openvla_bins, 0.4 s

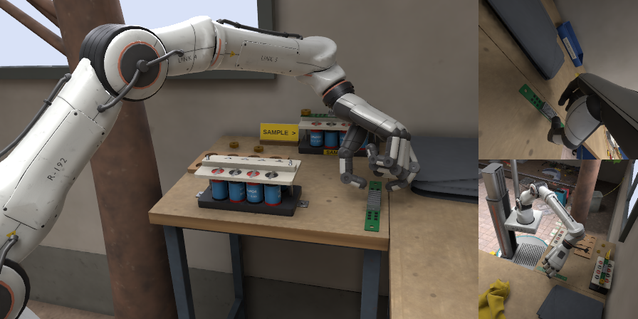R 269 64 834, -6 100 0, 94 6 -33, 18, tips 24 39 154, 24 95 156, 9 62 106, -14 57 94, -30 56 85. Base. Camera 438, -7 -92 -39

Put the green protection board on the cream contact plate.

128 132 130 128 129 129 33 128 128 128 128 128 128 128 128 128 128 128 128 128 128 128 128 128 128
